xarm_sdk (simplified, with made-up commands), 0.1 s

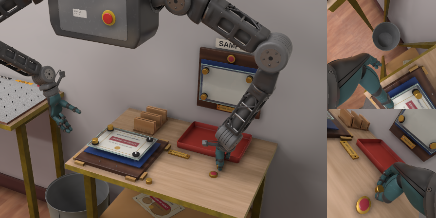R 165 -378 15, 0 0 -100, 94 33 0, 19, tips 15 26 124, 24 61 125, 6 61 125, -10 40 66. L 89 240 94, 0 -87 -50, 0 -50 87, 96, tips 15 12 123, 24 -106 124, 6 -106 125, -10 -41 66. Base. Camera -1231 -764 1025, 80 36 -47, 42 -91 1
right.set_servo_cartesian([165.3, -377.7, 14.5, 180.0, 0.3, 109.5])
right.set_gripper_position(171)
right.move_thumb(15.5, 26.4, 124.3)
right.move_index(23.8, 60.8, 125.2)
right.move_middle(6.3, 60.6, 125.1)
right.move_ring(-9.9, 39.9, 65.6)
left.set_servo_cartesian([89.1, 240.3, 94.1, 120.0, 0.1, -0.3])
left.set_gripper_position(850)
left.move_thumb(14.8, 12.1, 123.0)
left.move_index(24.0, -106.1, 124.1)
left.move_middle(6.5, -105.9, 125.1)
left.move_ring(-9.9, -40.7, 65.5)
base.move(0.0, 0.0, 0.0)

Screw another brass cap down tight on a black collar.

right.set_servo_cartesian([163.6, -375.8, 20.1, 180.1, 0.3, 110.0])
right.set_gripper_position(18)
right.move_thumb(15.5, 39.8, 121.4)
right.move_index(22.8, 57.2, 124.3)
right.move_middle(6.4, 55.6, 123.1)
right.move_ring(-9.9, 40.4, 63.2)
left.set_servo_cartesian([88.8, 240.5, 94.3, 120.0, 0.1, -0.3])
left.move_index(24.0, -106.3, 124.6)
left.move_middle(6.4, -106.0, 124.7)
left.move_ring(-9.9, -40.5, 65.0)
base.move(0.0, 0.1, 0.0)
